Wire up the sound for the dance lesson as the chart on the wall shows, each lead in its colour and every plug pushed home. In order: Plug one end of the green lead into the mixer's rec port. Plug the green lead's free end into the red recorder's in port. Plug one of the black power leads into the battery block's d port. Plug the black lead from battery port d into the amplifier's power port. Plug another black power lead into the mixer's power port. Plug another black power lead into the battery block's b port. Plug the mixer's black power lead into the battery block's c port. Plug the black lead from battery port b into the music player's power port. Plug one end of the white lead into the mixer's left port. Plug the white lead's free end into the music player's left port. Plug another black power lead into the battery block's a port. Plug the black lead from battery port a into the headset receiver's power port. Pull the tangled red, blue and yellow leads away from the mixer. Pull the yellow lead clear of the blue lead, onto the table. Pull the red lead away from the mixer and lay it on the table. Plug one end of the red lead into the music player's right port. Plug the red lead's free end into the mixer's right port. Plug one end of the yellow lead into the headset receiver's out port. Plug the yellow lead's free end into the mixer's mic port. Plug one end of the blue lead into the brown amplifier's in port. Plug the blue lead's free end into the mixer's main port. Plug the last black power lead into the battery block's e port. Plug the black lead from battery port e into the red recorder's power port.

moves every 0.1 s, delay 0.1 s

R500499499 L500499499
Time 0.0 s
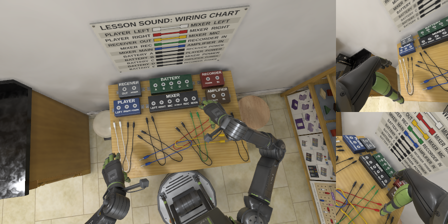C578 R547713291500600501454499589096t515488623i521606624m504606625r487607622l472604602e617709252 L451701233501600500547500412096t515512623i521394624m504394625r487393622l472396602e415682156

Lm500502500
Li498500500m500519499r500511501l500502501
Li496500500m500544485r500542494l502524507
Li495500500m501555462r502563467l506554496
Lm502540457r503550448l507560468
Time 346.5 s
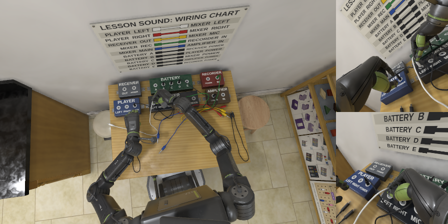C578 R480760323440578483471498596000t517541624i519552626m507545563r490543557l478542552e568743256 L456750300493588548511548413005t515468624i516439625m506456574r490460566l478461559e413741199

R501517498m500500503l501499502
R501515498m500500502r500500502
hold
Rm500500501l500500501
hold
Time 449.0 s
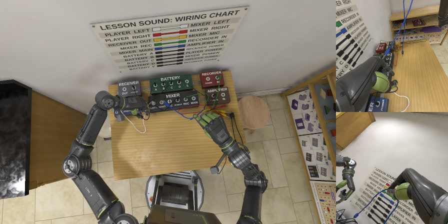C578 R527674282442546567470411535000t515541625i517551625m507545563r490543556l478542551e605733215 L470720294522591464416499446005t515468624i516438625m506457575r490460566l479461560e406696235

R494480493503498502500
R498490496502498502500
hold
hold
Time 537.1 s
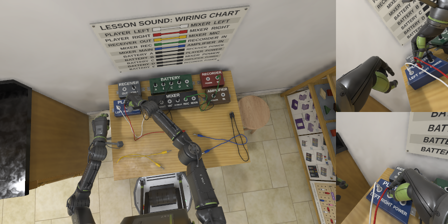C578 R439761319440578482470499595000t515539625i516554626m506544567r490542560l479541554e524714247 L415750295494587548512549413006t515468624i515438625m506456574r490460566l478461560e389745184

R502514497
hold
hold
hold
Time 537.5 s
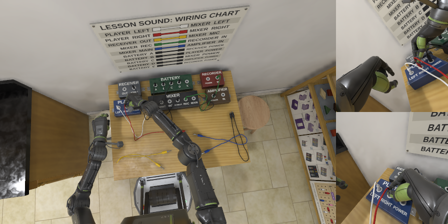C578 R439761319440578482470499595000t515539625i517554626m506544567r490542560l479541554e524714247 L415750295494587548512549413006t515468624i515438625m506456574r490460566l478461560e389745185

hold
Rt501511497i502487496
R502512497t501509497i501489496 L500498500
R502507497 L501495499
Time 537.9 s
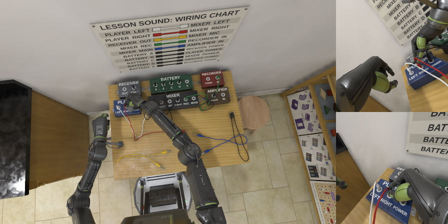C578 R440761319440578482470499595000t515539625i517553626m506544567r490542560l479541554e524714247 L415750295494587548512549413006t515468624i515438625m506456574r490460566l478461560e389745185

R502503496i501491497 L502491498499501500500
R502501496t501504498i500498499m500499502r500500502l500500502 L503489496498503500500
R502500496500500499500t501495499i499508500m500499505l501498503 L504488494498504500500
R502499496t501491500i499513500m500500506l500498503 L506487493498504500500
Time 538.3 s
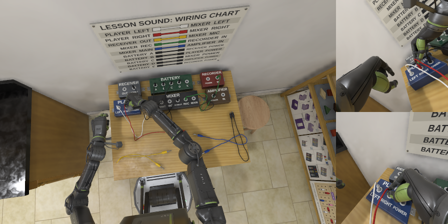C578 R439761319441579481470500595000t514537624i517552626m506544569r490542561l479540555e525713248 L415746294495588547509547412006t515468624i515438625m506456574r490460566l478461560e388744185

R503497497t501490500i499514499r499500502l500499503 L507487491497505500500
R505492499t500494500 L509487490496506500500
R508488500t500498500i499503500r500500502 L509488489496507500500
R511484502r500500502l500500501 L510487488495508500500
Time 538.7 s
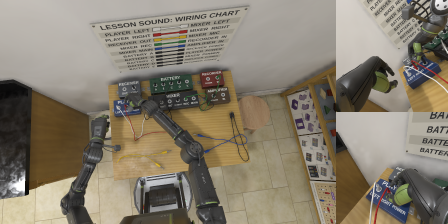C578 R441759318442579482470500595012t515528624i515566625m506544574r490542563l479539559e527713248 L419741290499590543502543410006t515468624i515438625m506456574r490460566l478461560e384740187

R514482502t500504500i500496500r500498502 L511486487495509500500
R516480497500498499500i500498500 L511486487495509500500
R521480492501496497500t500501500r500499501 L511487487494509501500
R531479488502495496500t500503499i500497499 L511488486494510501500
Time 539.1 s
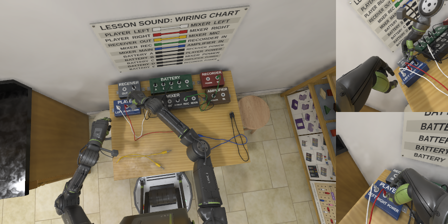C578 R447752319443580481468500595008t515531624i515564625m507544574r490540566l478539560e534711250 L423736285504593536490536407006t515468624i515438625m506456574r490460566l478461560e380736188

R542479485503493494500t499500500i500499500e546489502 L512488486494510501500
R551478481503491493500t500503499i500497499 L512488486495509501500
R556478478503490492500t501507498i501493498m500500498r500500498l501501498 L513488486495509501500
R558480477503489492500t501513496i502487496m500500497r500500497l501500497 L512489486494510501500
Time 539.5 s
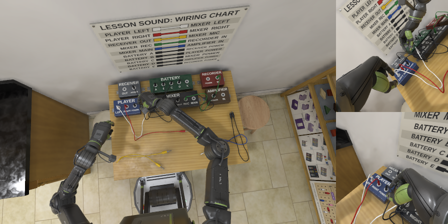C578 R466743312453586479459499591005t515533624i516561625m507544574r490540566l478539560e554707251 L428732279507596527476528407006t515468624i515438625m506456574r490460566l478461560e377731191

R558481477504489492500i502490497m500500497r500500497l501500497 L512489486494510502500
R559482478504489492500t499493503i499507503m500499500r500500499l501500500e547485484 L512489486495510502500
R559482478505489491500m500500502r500500502l500500502 L512489486495510502500
R558483477505489492500 L511490486494510502500
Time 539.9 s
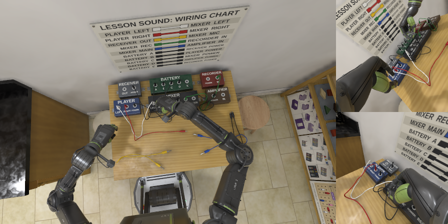C578 R492736302467592479445499584000t515537623i516557624m507543572r490540563l479539557e576702245 L433727272508598518461520410006t515468624i515438625m506456574r490460566l478461560e376727195

R558484477505489492500m500500502r500500502l500500502 L511490486495510503500
R558484477505490493500t500499500 L511491487495509503500
R558484477506490493500r500500501 L511491487495509502500
R559485477506489493500 L511492488496508502500
